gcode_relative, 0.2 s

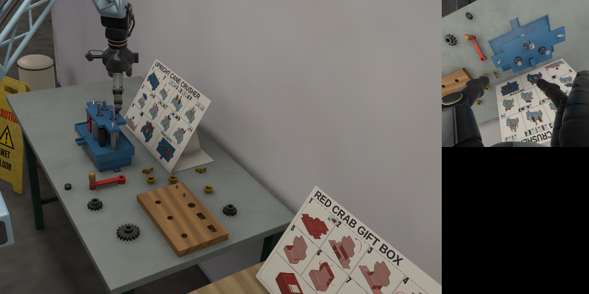R 643 488 271, 4 8 -100, 42 90 9, 99, tips 0 -67 176, 30 121 160, 0 55 178, -30 125 157. Base. Camera 86 -879 973, 51 69 -52, 83 -54 10

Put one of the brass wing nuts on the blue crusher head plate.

G91 G1 X6.8 Y-15.6 Z-6.4 A-0.1 B-0.3 C14.5 S81.0
M100 (thumb) 0.0 4.8 0.4
M100 (middle) 0.0 -7.0 0.0
